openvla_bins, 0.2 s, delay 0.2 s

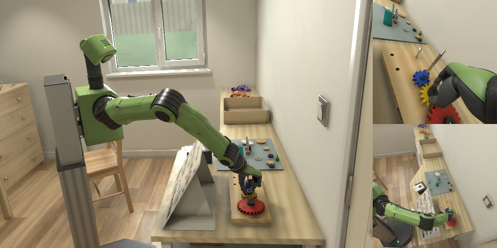R 248 263 1253, 7 94 34, 88 -22 43, 11, tips 14 30 124, 18 67 125, 6 45 70, -10 42 62. Base. Camera 737, -6 -94 -32

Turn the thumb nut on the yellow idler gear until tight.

128 128 128 128 128 128 46 126 118 130 126 138 130 128 128 128 128 128 128 128 128 128
